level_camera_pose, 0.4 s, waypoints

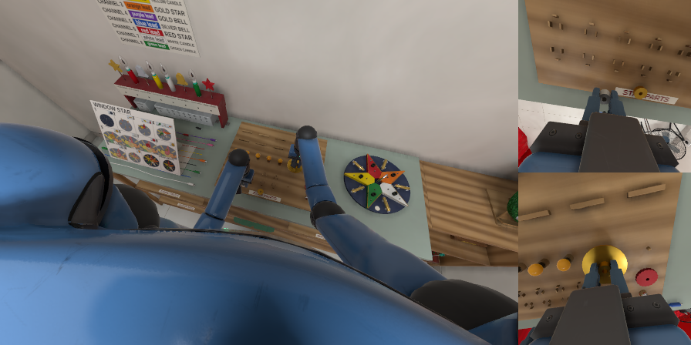R 184 782 445, 1 100 0, 96 0 -27, 23. L -73 783 340, 0 100 1, 96 0 -27, 19. Base. Camera 851, 0 89 45, 100 0 0
R546695361501600500596500473023 L482696335500600501596500473019 B500500500

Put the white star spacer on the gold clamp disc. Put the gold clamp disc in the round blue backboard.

R546685348500600500596500473000 L507685348500600500596500473000
